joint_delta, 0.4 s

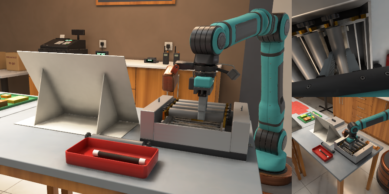R joints -6 13 88 0 78 67, 787 71 76, 0 0 -100, 87 49 0, 27. Camera 1440 533 296, -65 -73 -21, -75 67 3

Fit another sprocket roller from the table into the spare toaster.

R500500500500500495514
